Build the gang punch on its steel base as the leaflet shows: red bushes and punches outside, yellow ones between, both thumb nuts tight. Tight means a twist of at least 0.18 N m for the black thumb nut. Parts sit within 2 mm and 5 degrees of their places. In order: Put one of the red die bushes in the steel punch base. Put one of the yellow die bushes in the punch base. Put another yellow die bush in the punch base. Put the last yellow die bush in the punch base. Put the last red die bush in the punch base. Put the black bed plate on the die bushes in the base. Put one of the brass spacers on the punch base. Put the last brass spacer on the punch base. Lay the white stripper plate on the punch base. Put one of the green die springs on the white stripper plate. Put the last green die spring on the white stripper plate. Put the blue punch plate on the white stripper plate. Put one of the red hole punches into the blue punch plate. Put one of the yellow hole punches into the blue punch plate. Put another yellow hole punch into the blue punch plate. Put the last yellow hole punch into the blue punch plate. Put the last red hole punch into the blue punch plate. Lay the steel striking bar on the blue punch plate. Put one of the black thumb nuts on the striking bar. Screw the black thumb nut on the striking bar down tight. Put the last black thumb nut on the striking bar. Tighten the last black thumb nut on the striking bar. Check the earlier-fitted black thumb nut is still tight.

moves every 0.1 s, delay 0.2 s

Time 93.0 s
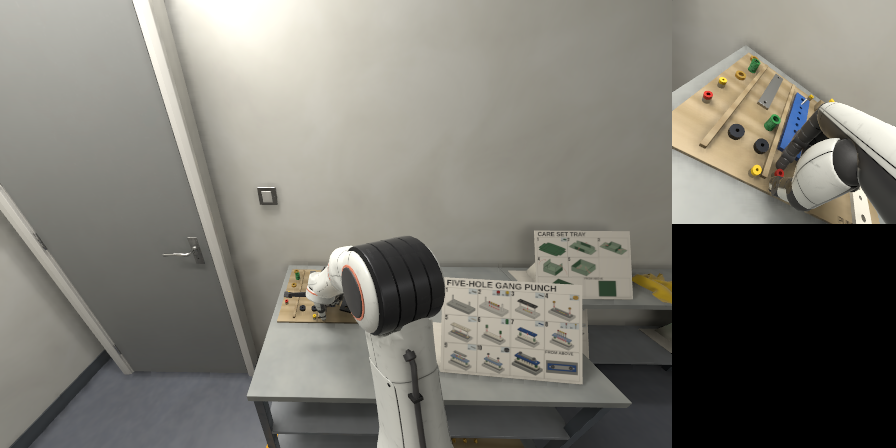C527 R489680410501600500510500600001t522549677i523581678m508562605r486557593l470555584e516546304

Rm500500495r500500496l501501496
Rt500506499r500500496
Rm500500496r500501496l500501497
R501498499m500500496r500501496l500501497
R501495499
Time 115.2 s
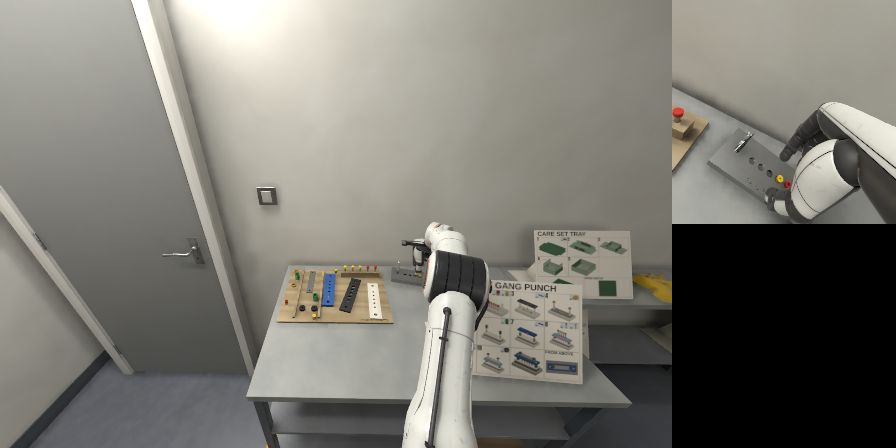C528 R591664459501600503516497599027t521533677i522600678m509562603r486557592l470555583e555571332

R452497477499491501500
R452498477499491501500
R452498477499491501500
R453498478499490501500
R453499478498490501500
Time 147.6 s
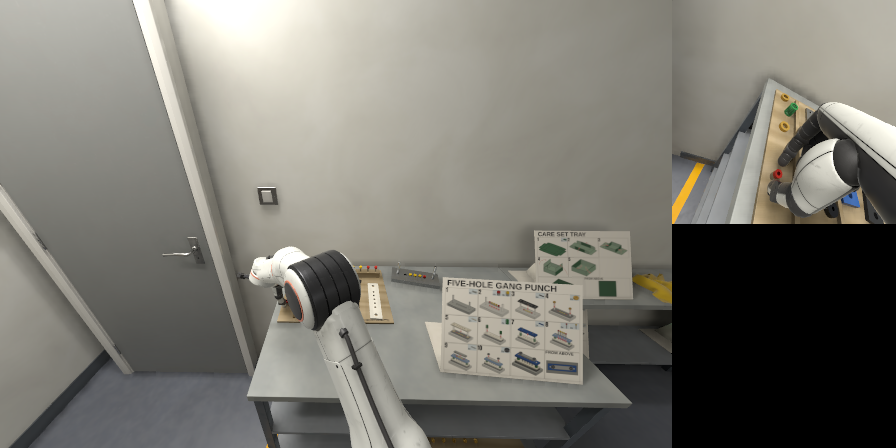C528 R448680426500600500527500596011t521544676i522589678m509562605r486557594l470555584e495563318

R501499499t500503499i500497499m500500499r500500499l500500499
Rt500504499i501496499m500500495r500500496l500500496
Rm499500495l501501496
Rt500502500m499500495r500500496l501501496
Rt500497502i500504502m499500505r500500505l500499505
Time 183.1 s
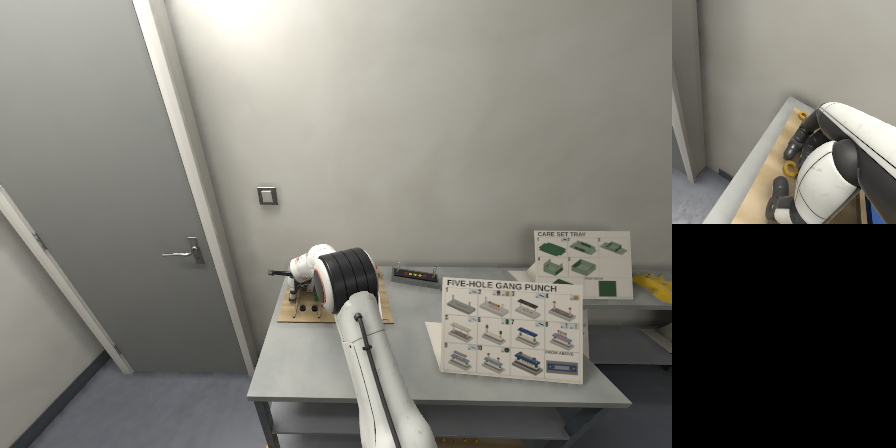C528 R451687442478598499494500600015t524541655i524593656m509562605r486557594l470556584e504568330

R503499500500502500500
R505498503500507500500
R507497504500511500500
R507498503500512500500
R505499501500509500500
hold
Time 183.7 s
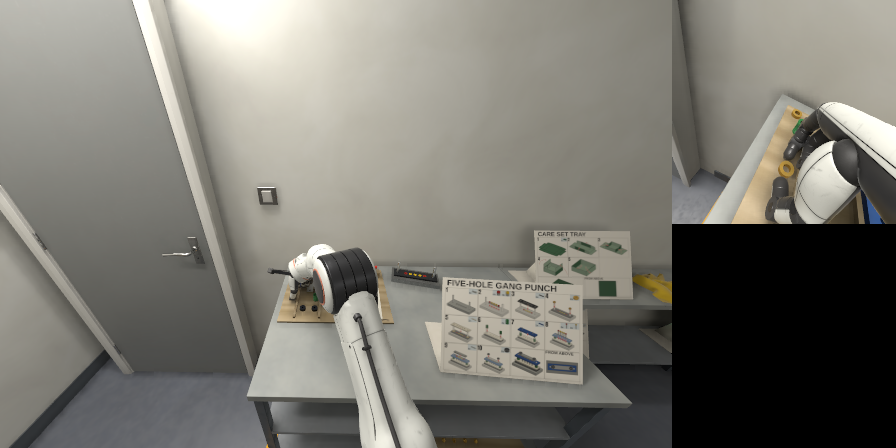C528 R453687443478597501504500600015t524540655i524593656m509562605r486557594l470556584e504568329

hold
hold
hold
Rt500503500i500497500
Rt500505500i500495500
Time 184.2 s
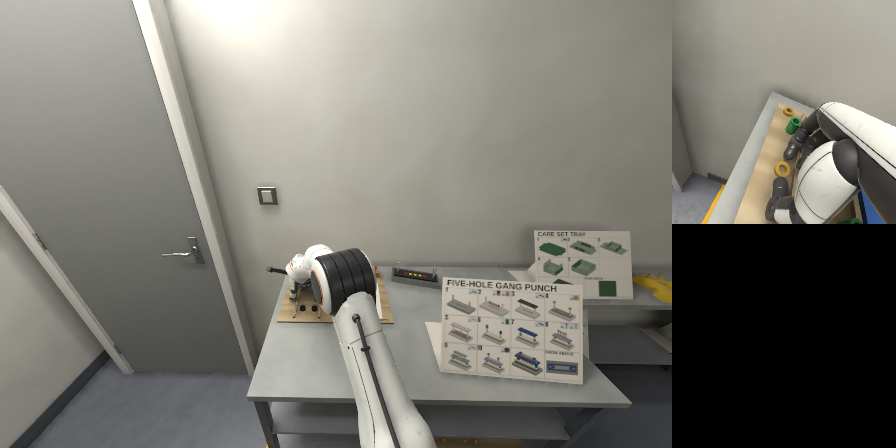C528 R454687444478597502512500599015t524540655i524593656m509562605r486557594l470556584e503568329

hold
Rt500503500i501495500
Ri501495500
Rt500502500i501495500
R501500499t500499499i500499499
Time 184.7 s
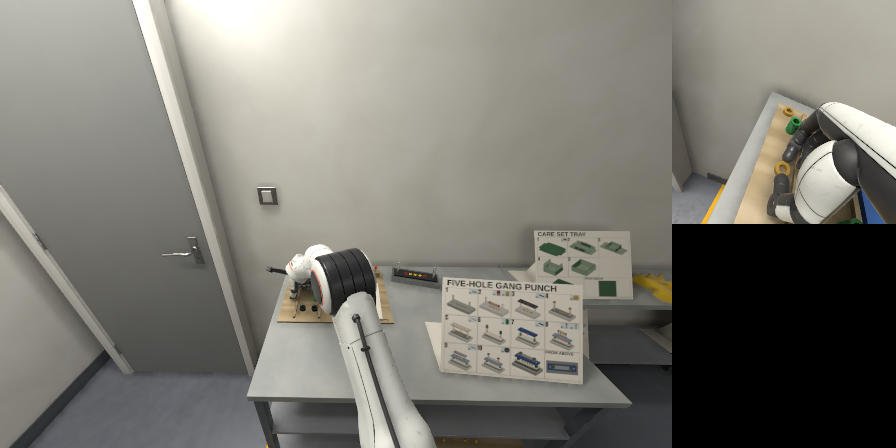C528 R454687444478597502512500599007t524546655i525587657m509562605r486557594l470556584e503568329

R501500499t500503498i500496497m500500497r500500497l500500498
Rt501507497i501493496m500499495r500500496l501500496
Rt501508497i501493497m500500495r500500496
Rt501507498i501494498m500500495r500500496l501501496
Rm500500496r499500496l500501496
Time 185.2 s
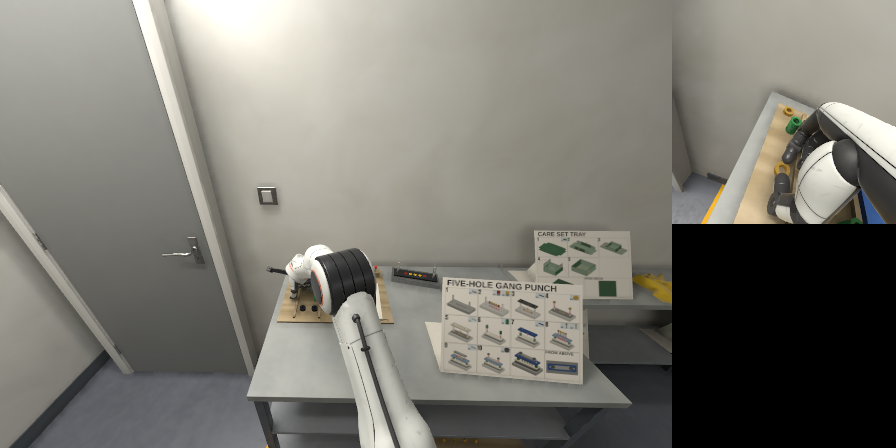C528 R454687444478597502512500599005t524546654i526584655m509561601r486557590l470556581e503568329

Rm500500496r499500496
Rm500500496r500501496l500501497
hold
R501499499m500501498r500502498l500501498
R501497499
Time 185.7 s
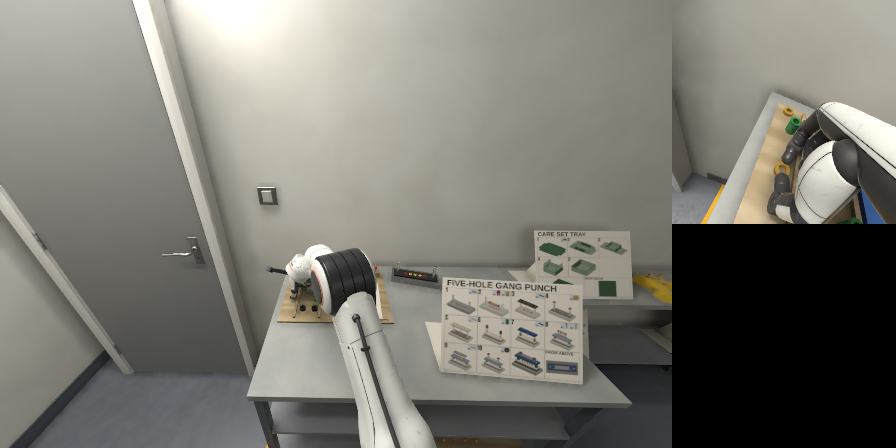C528 R454687444478597502512500599005t524546654i525584656m509562594r486558584l470557576e503568329

R501493499
R501487500
R503480500t501508497i501493498m500501499r499501499
R514472501500501500500
R528468502500503500500t501509497i502492497m500501498r500501498l500501499
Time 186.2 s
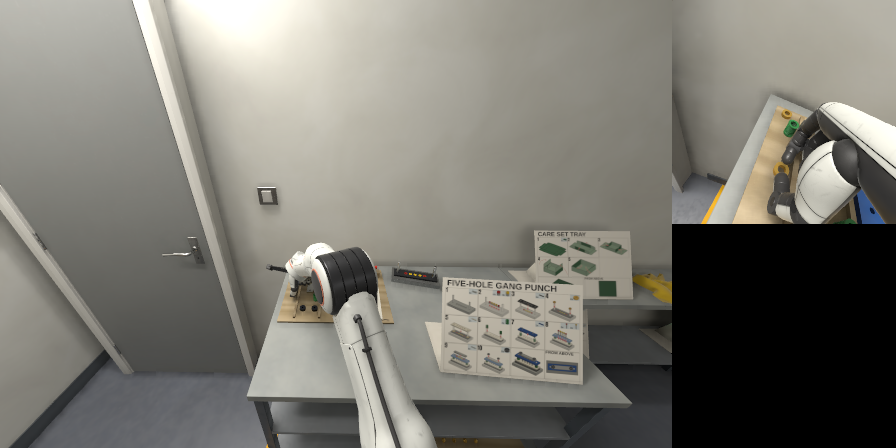C528 R454683444478597502512500599005t525547654i525584656m509563593r486559583l469558575e504567328

R539472503500504500500t501510496i502490495r500501498
R547479504499505500500
R550486504499505500500
R550488505499505501500m500500499r500501499l501500499
R552489505499505500500
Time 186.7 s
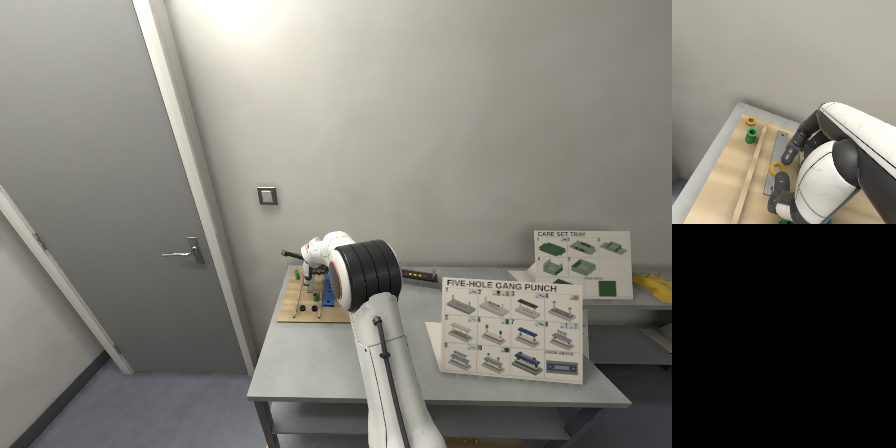C528 R473670446478597504519500598004t525548655i525583657m509564591r486560581l469559574e511559323

R552490504499505500500t501509496m500500499r500501499
R551491504500505500500t501510496
R552493504500505500500t501509497i502491496
R551493505499505499500t501508497i502492496
R552493505499506499500t500507497i501493497m500500499r499500499
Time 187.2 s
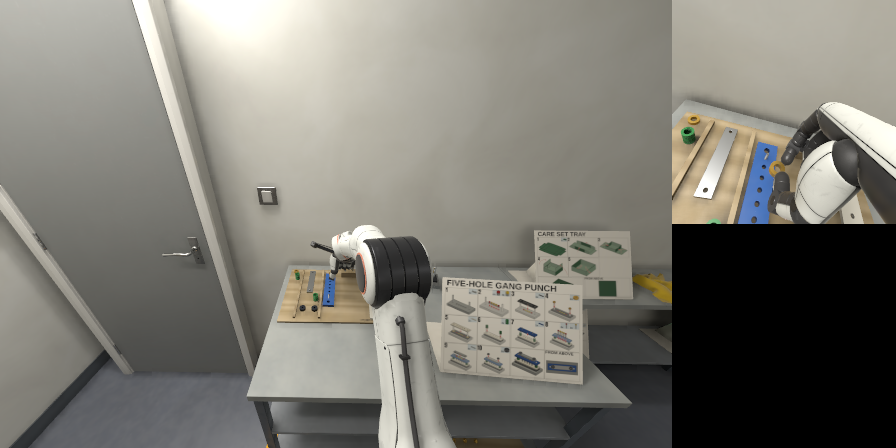C528 R501665449477597505528501596004t525548655i525583657m509564589r486561580l469559573e522556321

R552494504499506500500i501492496
R552494504500505500500i501493496
R552494505500505500500t501508497i501492496
R551494504500506500500t501509496i501491495
R551494504500506499500t501508496i501492496
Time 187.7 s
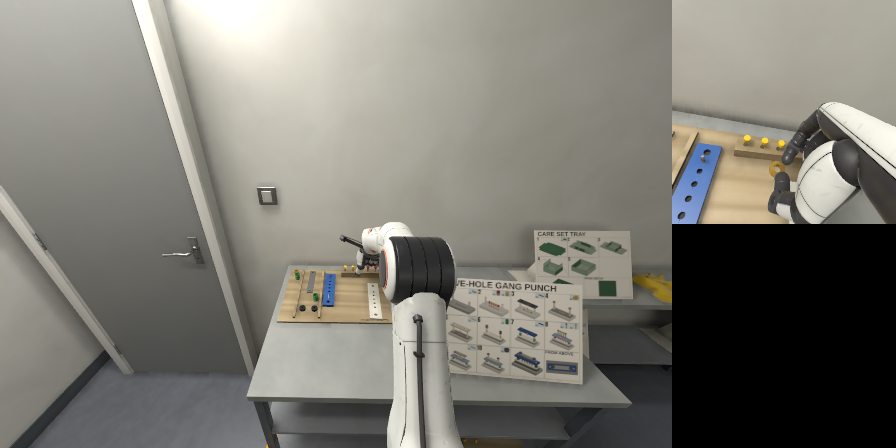C528 R529662452477597506537503593004t524548655i525583657m509564588r485561580l469559572e531555321

R551495504499505499500i502491496
R551496504499505499500i501492496
R552496504500506500500t501507497i501493496
R551495504500506500500t501506498i501494497
R551495504500505499500t501505498
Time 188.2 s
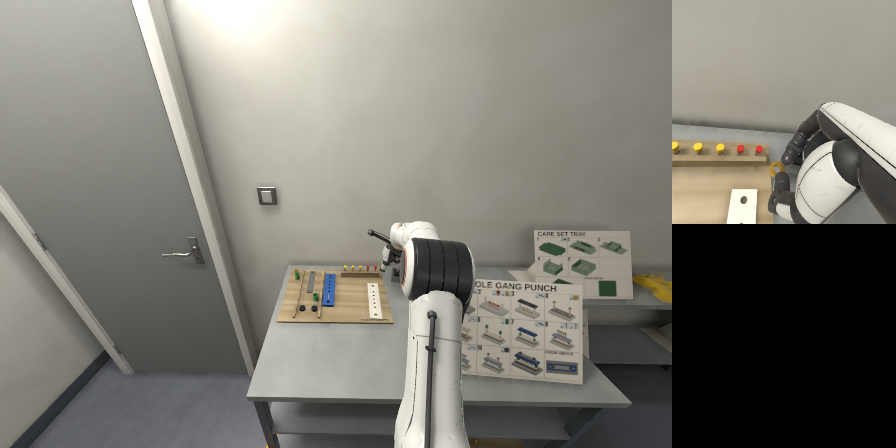C528 R558659454478597507547504588004t524548655i525583657m509564588r485561580l469559572e540558323

R551496504500505499500t501506497i501493497
R550496504500506500500t501505497i501494497
R551496505500506500500t500506497
R551496505500505499500t500505498i501495497
R551498504500505499500
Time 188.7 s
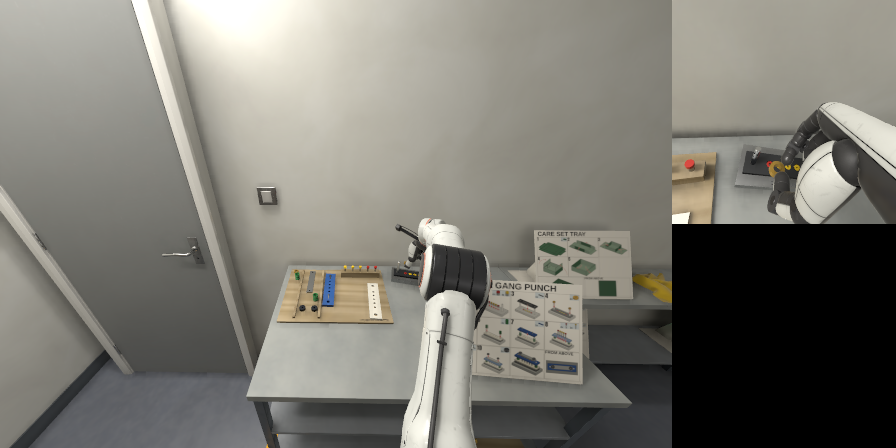C528 R586658457477597508555506583004t525548655i525583657m509564588r485561580l469559572e550565328

R551499504500506499500m500500501
R547502503500505499500t501506498i501494497
R540505503501504499500t501507497i501493497
R524510502501503500500t501508497i501492496
R509512500t501509496i502491495
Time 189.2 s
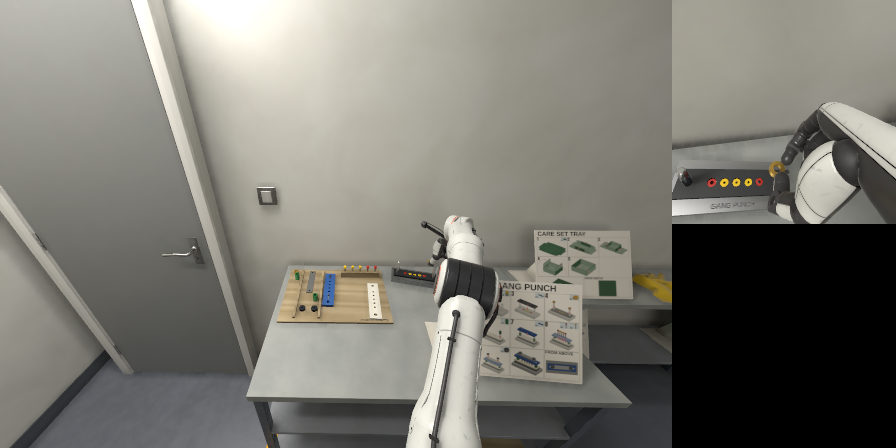C528 R613658460478597509563507578004t524548655i525583657m509564589r485561580l469559572e562577334

R501508500t501510496i502490495
R500501499t501507497i501493496m500500499
Rt501505498i501495498
R499498499500501499500
hold
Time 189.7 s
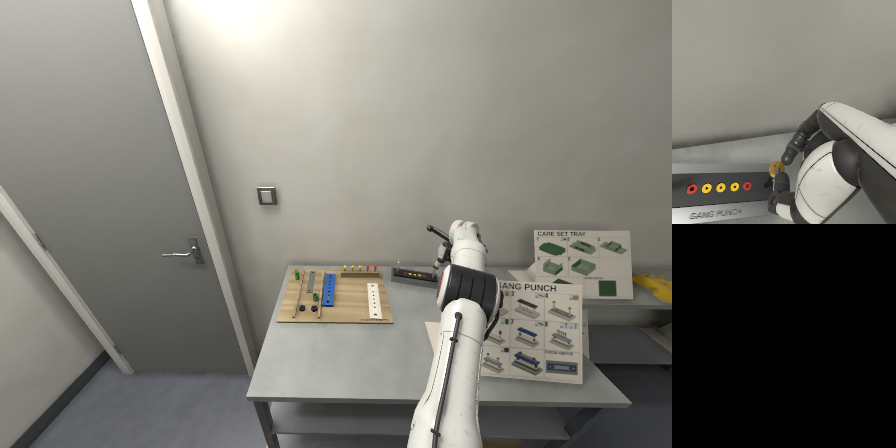C528 R618663461478597510564507576004t525548655i525583657m509564589r485561580l469559572e566583336

Ri501495497m500500501
hold
hold
hold
R497498498
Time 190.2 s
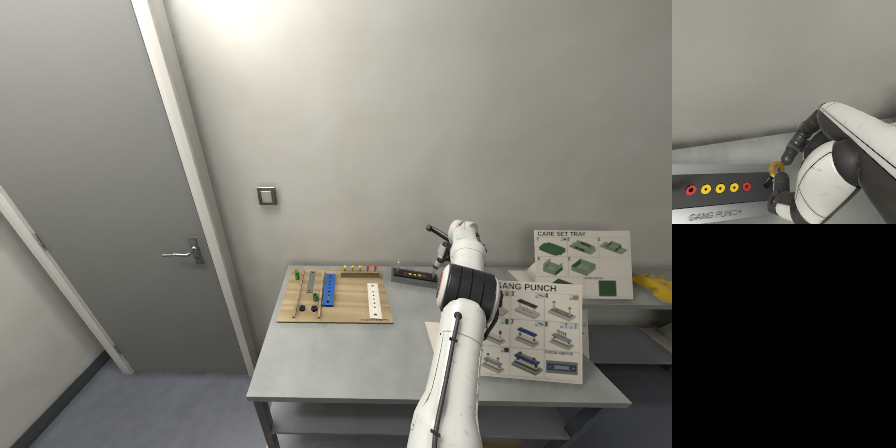C528 R618663461479597510565506576004t525548655i525583657m509564589r485561580l469559572e565582336

hold
hold
hold
R501499496505500500500
R503500493509500499500
R503501493507501499500
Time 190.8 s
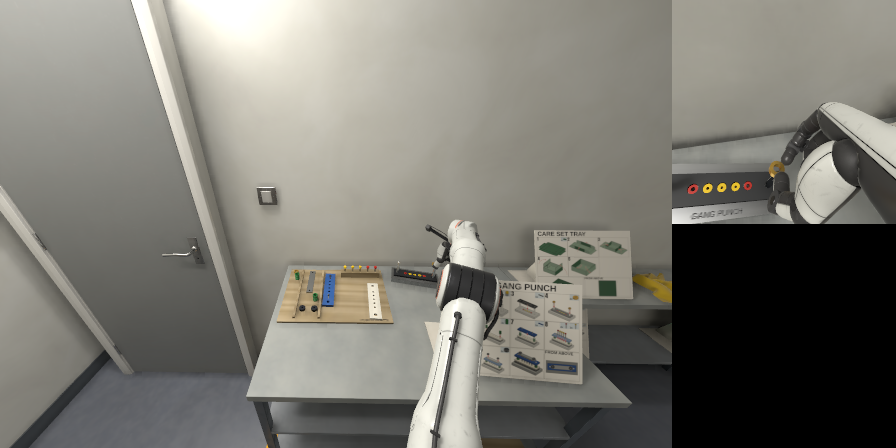C528 R618662461479597510565506576004t525548655i525583657m509564589r485561580l469559572e565582335

R501503497t500506497i501493497
R500504499t500505498i501494498
R499502499i501495498
R499500499i501495497
R499500500
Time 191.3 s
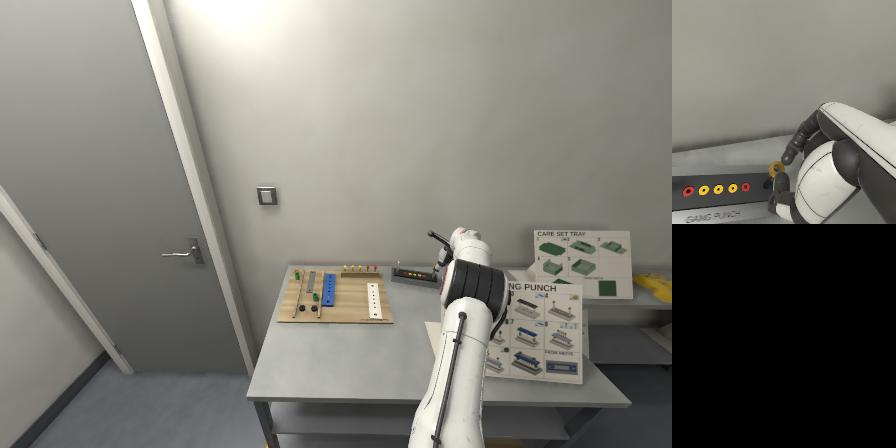C528 R619664460480596518565499576004t524548655i525583657m509564589r485561580l469559572e565577332

R499501499
R498501498
R499501498
R500500498t501505498
R501500498
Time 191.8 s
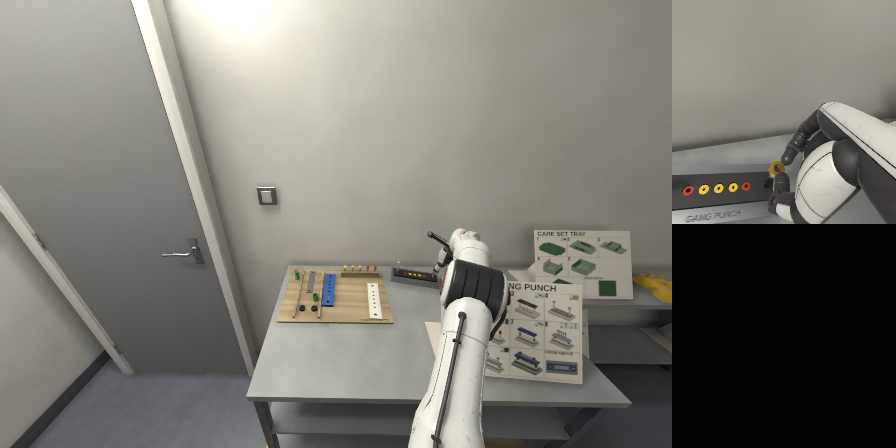C528 R619665460480596518565499576004t524547655i525583657m509564589r485561580l469559572e565577332

R501500499
R500500500
R499500500
Rt501507497i501495498
R499500499t501508496i501494497
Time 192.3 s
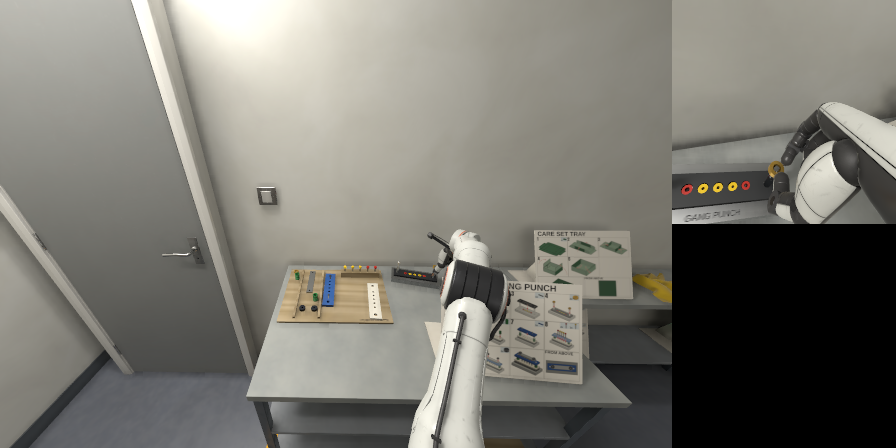C528 R619666460480596518565499576005t525547655i526582657m509564589r485561580l469559572e565577332

Rt501509496i501493497
Rt501508497i501494497m500500499
Rt501507497
Rt501508497
R499499498t501510496i501492496
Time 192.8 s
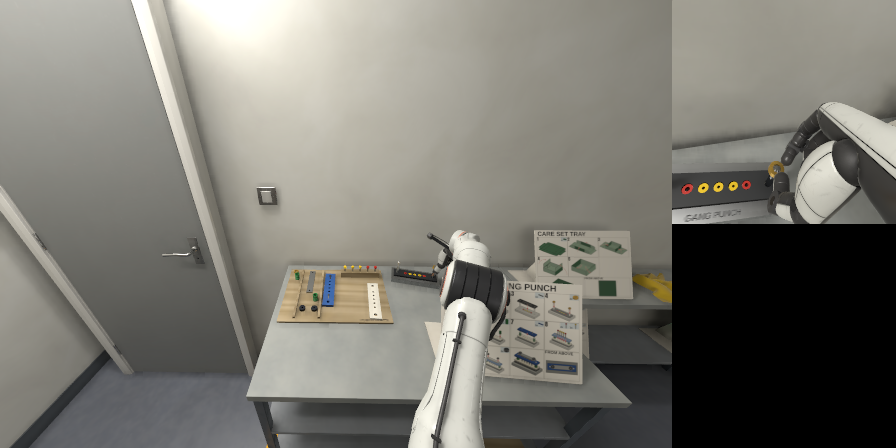C528 R619667460480596518565499576004t525547655i526582657m509564589r485561580l469559572e565578333

R500504498t501511495
R500510499500500499500t501509496
R499513499t501506497i501495497l500501499
R499513499t501508497i501494497
R500513499501500500500t501506497i501495497
R500513499i501495498
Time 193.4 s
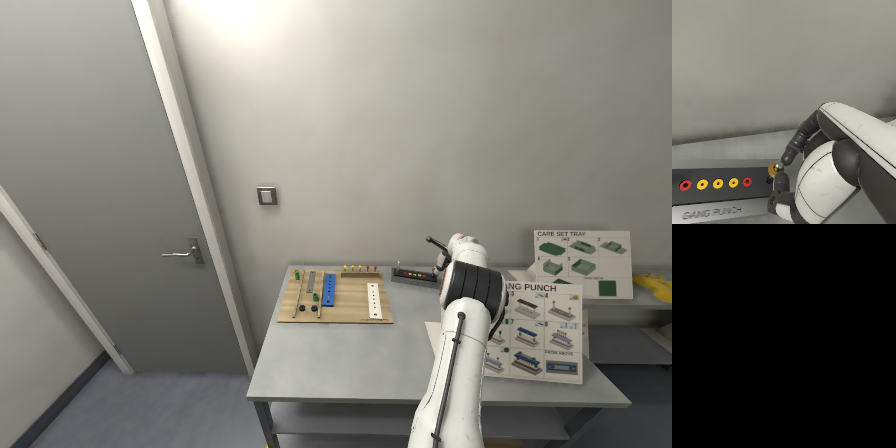C528 R619671460481596518565499576004t525547655i525582657m509564589r485561579l469559572e565579333

R500513499l501499500
R499512499t501507497
R499509499
R500505499t501506498i501496498
hold
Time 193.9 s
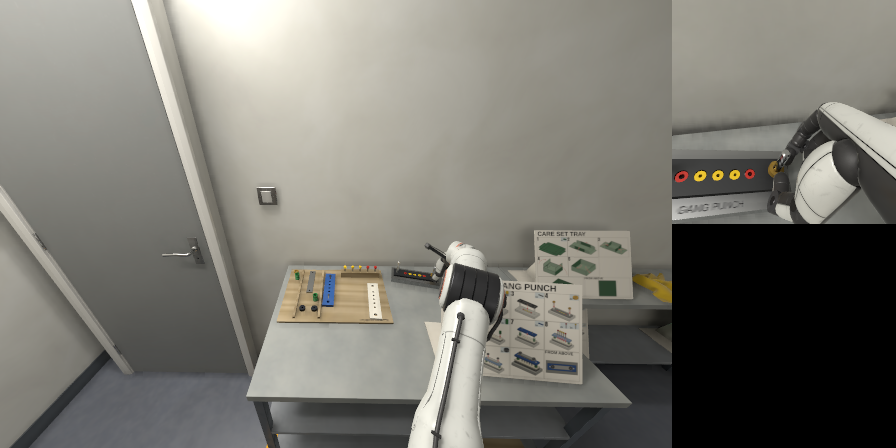C528 R619679460481596519565498576004t525547655i526582657m509564589r485561579l468559572e566581335

Rt501507497i501495498
R499499499t501509496i501494497
Rt501510496i501493497
Rt501508497i501494497
Rt500503499i500498499
Rt500499500i500501500l500500501
Rt500498500i500502500l500500501
Rt500497500i500503500l501500500
Rt500495500i499507500m500499505r500498503l501498503
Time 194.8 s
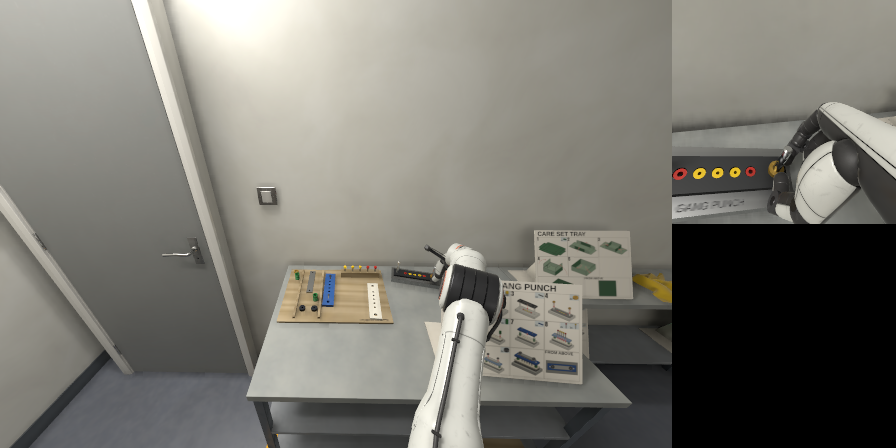C528 R619680460481596519565498576005t525547655i526582657m509564589r485561579l468559572e566582335

Rt499491500i498511500m500499508r501496505l501499504
Rt500494500i499509500m500499508r500498508l501499504
Rm500500509r500499505l501498507
Rm499500508l501498506
Rm499500506r500500503l501499506
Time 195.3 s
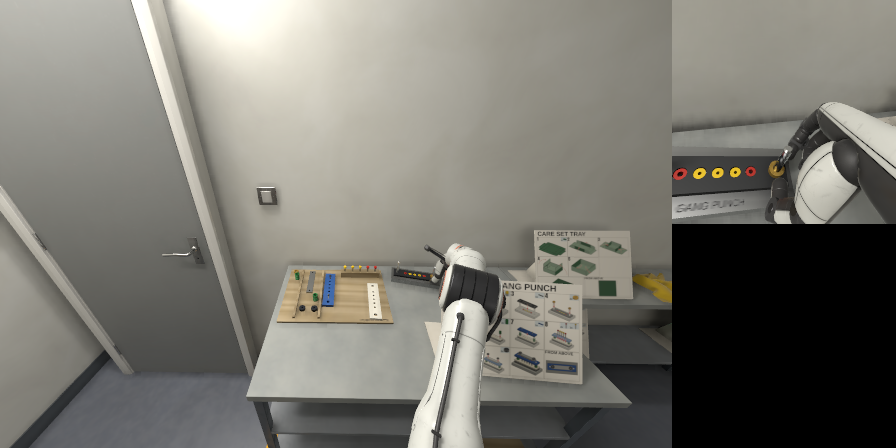C528 R619680460481596519565498576019t524538655i524594657m509562596r486557585l469558576e566582335

Rr500500503l501500503
Rr500500503l501500502
Rr500500503
Rr500500503
Rm500500501
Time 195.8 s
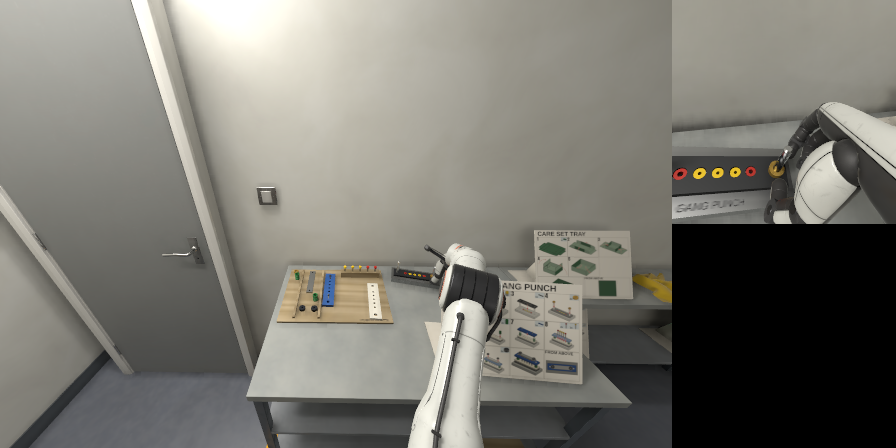C528 R619680460481596519565498576020t525538655i524595657m508562605r486557591l470556584e566582335

hold
R499498499
R499493499
R499486498
R500474498
R498465499
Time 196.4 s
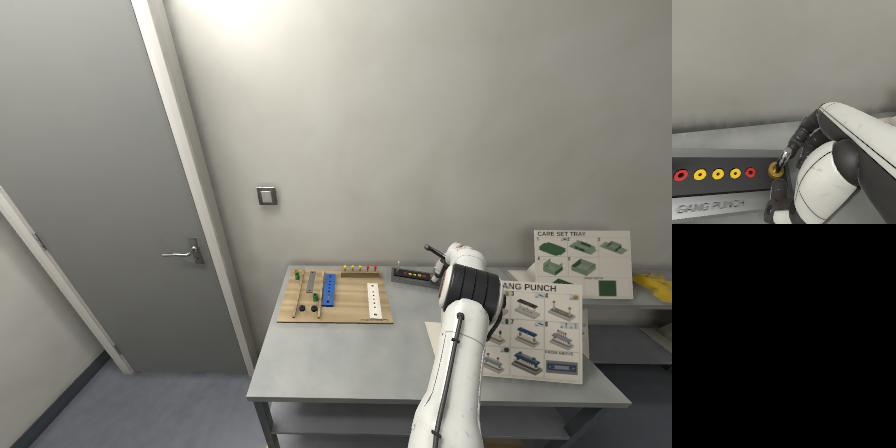C528 R619679460481596519565498576020t525538655i524595657m508562605r486557594l470556584e566582335

R489460500
R476464501
R462475503
R451487504499499500500
R446494504
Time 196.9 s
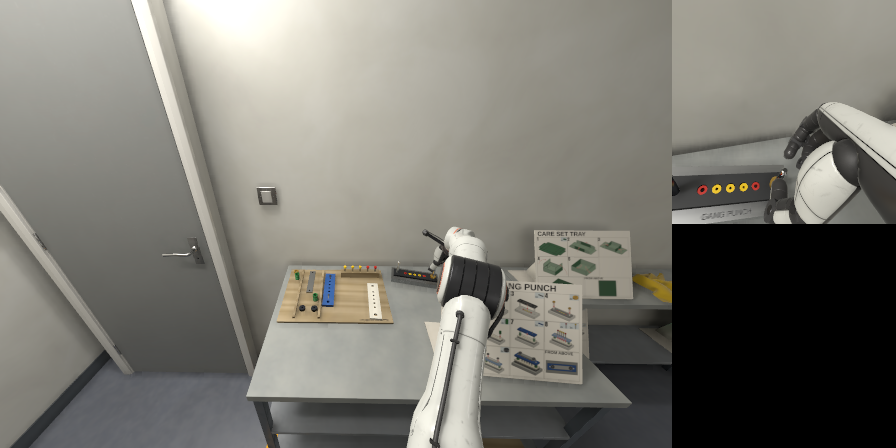C528 R612661460481596520565497576020t525538655i524595657m508562605r486557594l470556584e562574331

R447495505
R447496505
R447497504499499500500
R446498504
R447498504
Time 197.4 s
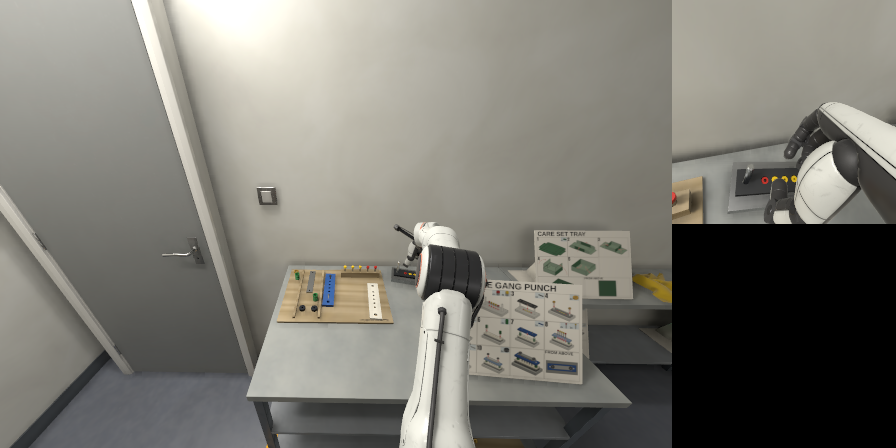C528 R583658463481596519565498576020t525538655i524595657m508562605r486557594l470556584e549566329

R447498505
R448498504499499501500
R447498504
R447498504500499500500
R446499505
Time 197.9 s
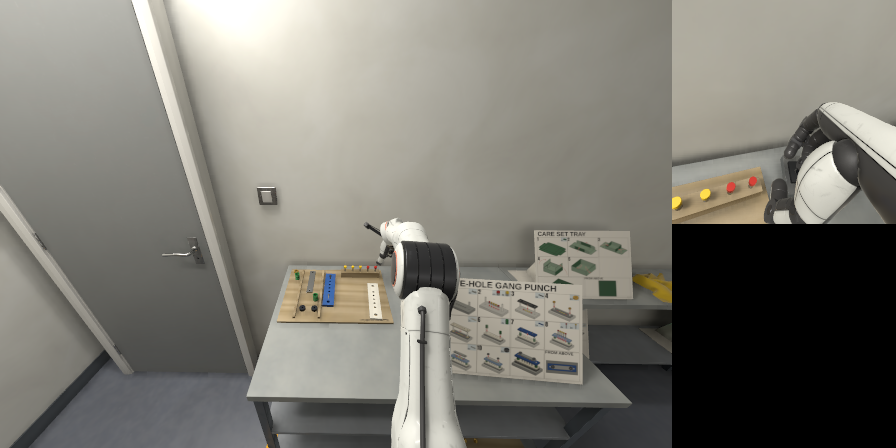C528 R555658466481596518564499577020t525538655i524595657m508562605r486557594l470556584e538563329

R447499505500499500500
R447499505
R448499504500499501500
R448500504
R448499504499499500500
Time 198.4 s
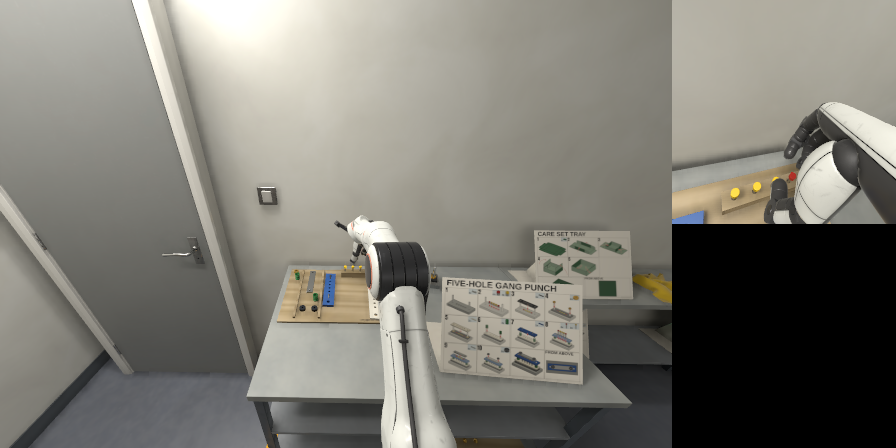C528 R525658469481597517563499577020t525538655i524595657m508562605r486557594l470556584e527564331

R448500505
R448500505500499500500
R448501504
R447500504
R448501505500499501500
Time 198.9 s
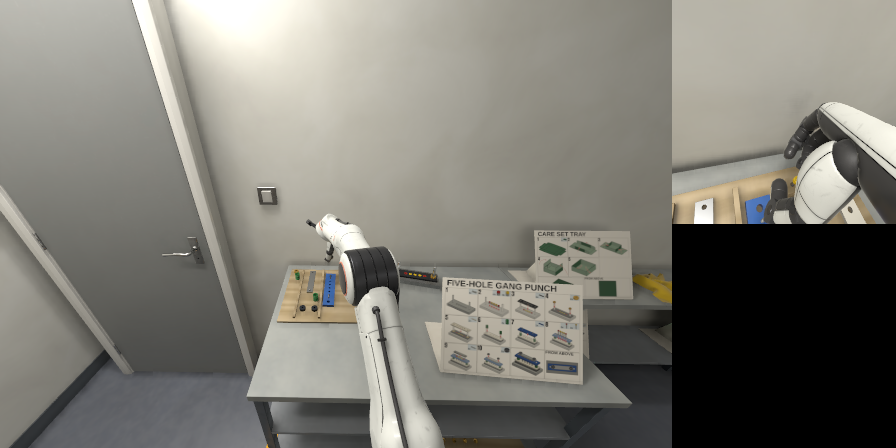C528 R496658472481597516562499578020t525538655i524595657m508562605r486557594l470556584e515570334

R449501505
R448502505
R448503504
R454505504500499500500
R460507504
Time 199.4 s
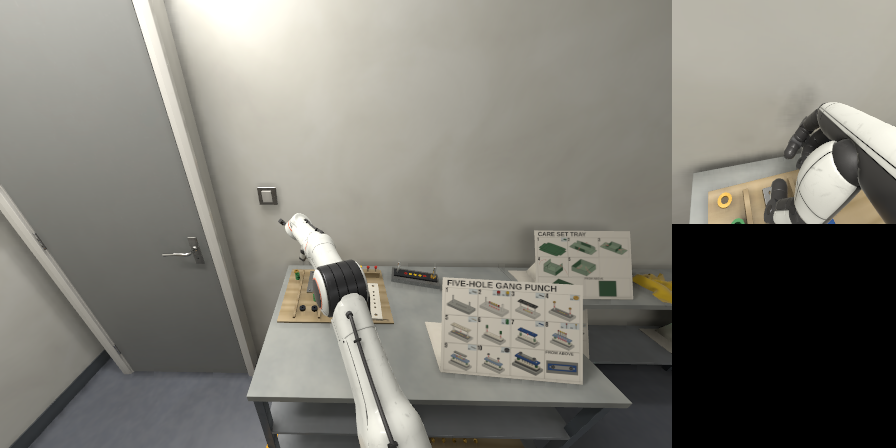C528 R467659475480597516562500578020t525538655i524595657m508562605r486557594l470556584e502582340

R469516503
R482533501501499501500
R494541501t499501499
R500535500
R501522500
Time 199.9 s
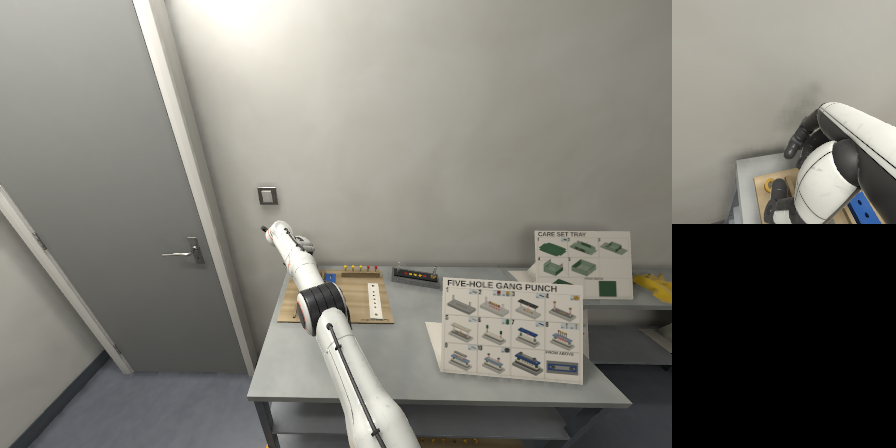C528 R450671477481597515561500579020t525538655i524595657m508562605r486557594l470556584e492602344

R502510499
hold
hold
hold
hold
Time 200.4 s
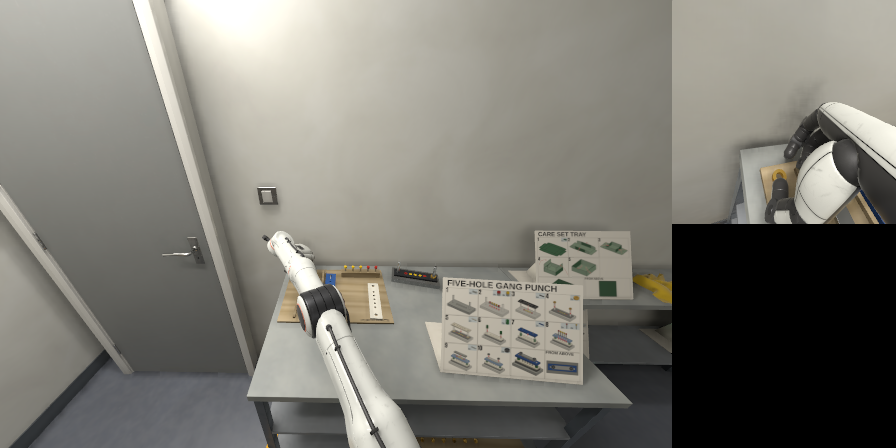C528 R450679477480597516561500579019t524539654i524595657m508562605r486557594l470556584e492605345

R503499499
R504499499
hold
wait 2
R501505499
R500510499
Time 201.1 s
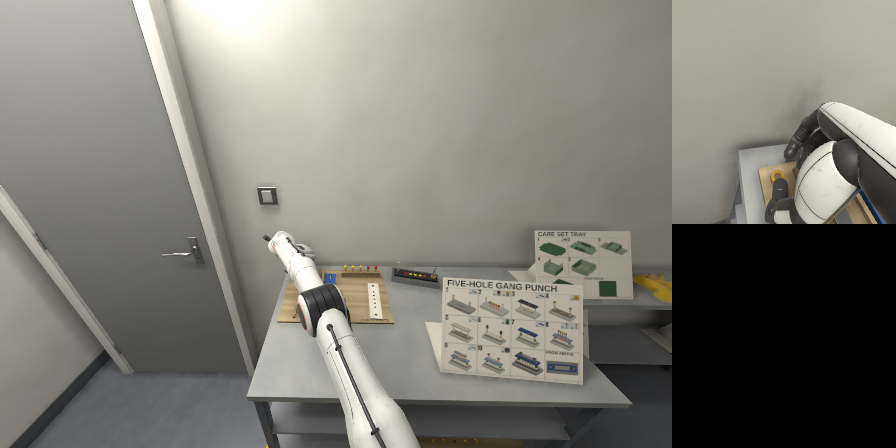C528 R451679477480597516561500579019t524539654i524595657m508562605r486557594l470556584e492604345

R500512500
R500509500500500500500
R501507499
R501506499
R501504499
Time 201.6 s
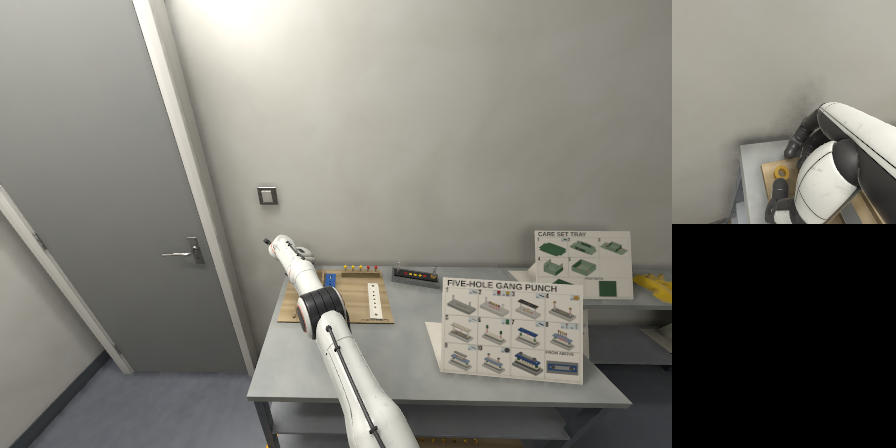C528 R451684477480597516561500579019t524539654i524595657m508562605r486557594l470556584e492607345

R501503499
hold
R501500499
hold
hold
Rt500504500i500495500
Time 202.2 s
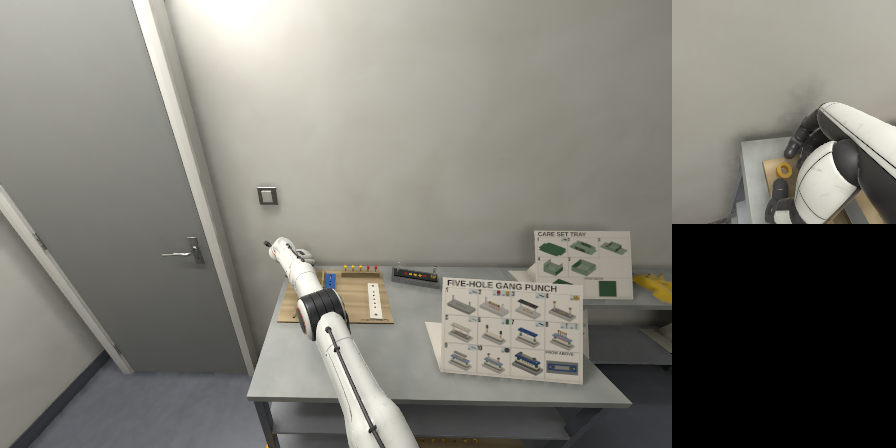C528 R450687477480597516561500579019t524539654i524595656m508562605r486557594l470556584e491609346

hold
Ri500495500
Rt500502500i500495500
Ri500495500
Rt500502500i500495500
Rt500503500i500495500
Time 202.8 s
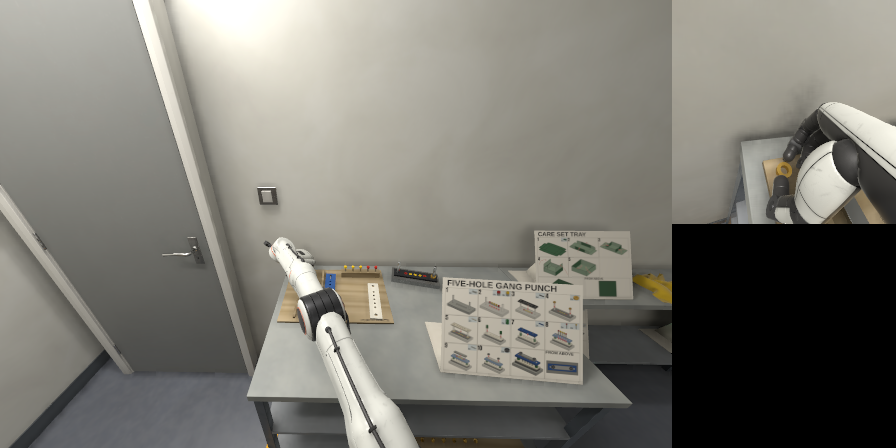C528 R450687477480597516561500579011t524543654i525589656m509562605r486557594l470556584e491609346

Rt500503500i500495500
Rt500499500i500499500
Rt501502499i501497498m500500499r500500499l500500499
Rt501505498i501494497m500500495r500500496l500500496
Rt501508497i501493496r500500496l501501496
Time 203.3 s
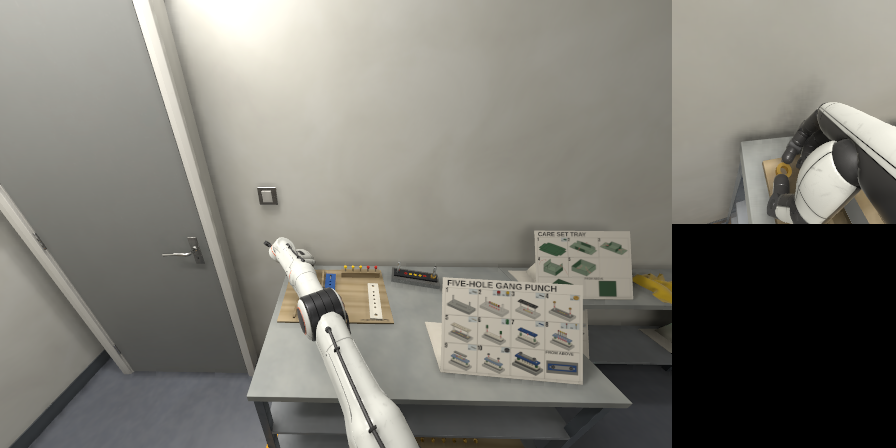C528 R450687477480597516561500579008t524544654i525585657m509562605r486557594l470556584e491609346

Rm500500495r500500496l501501496
Rt500507498i501494498m500500496r500500496l501501496
Rt500504499i501496499m500500496r500501496
Rt500503499m500500496r500501496l500501497
Rt500503499m500500496r500501496l500501497
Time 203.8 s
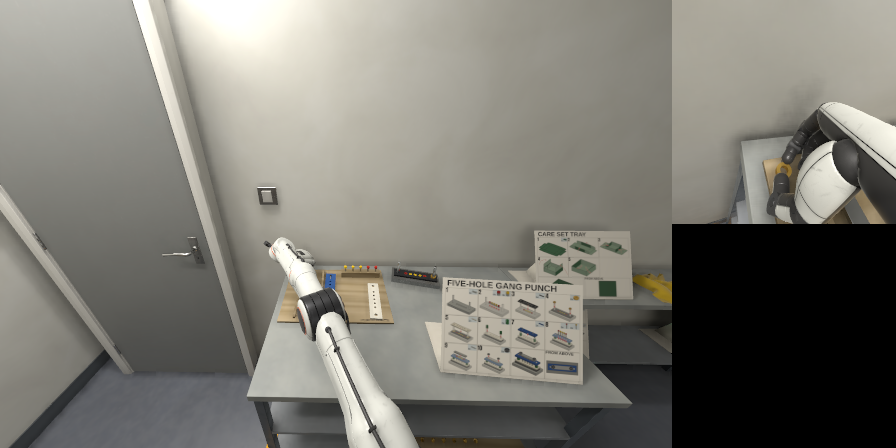C528 R450687477480597516561500579006t525546654i525584656m509562598r486557587l470557578e491609346

R501499499m500501496l500501497
R501497499r499502498
R501494498
R501490499
R501489499
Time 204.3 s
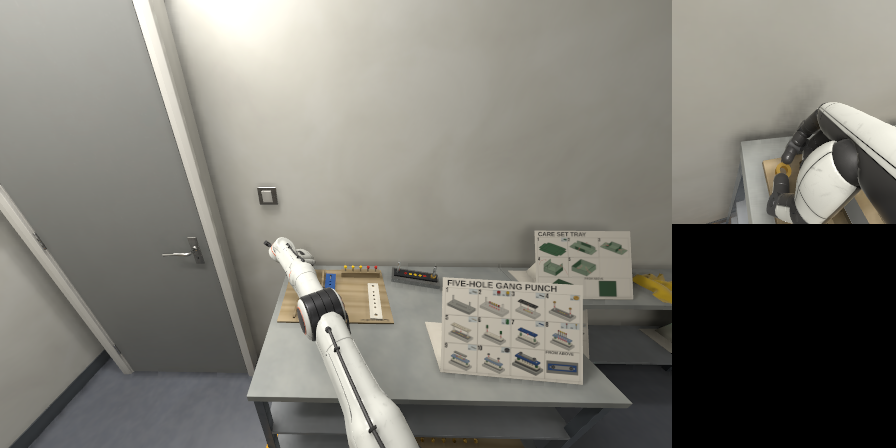C528 R451686477480597516561500579007t525546654i526584657m509563592r486559582l469558574e491609346

R501489499
R501492499
hold
hold
hold
